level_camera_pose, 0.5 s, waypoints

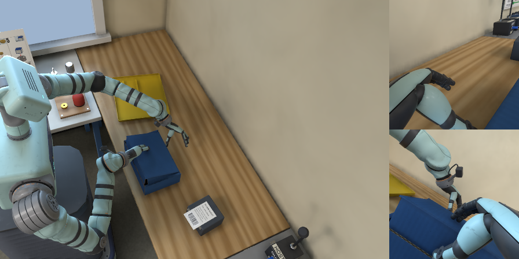R -95 1268 800, 17 87 47, 83 -39 41, 60, tips 13 3 105, 18 73 106, 4 78 105. L 75 1310 884, 6 82 -57, -99 0 -10, 81, tips 13 8 104, 18 -86 105, 3 -86 106. Base. Camera 1376, 10 80 60, 99 -12 0
R476817450517587547583461541060t500500500i500500500m500500500 L519828471506582443401500490081t500500500i500500500m500500500 B500500500

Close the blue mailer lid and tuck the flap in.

R472819447517587547582461541073t500493500i500510500m500505500 L519828471506582443401500490080t501501500
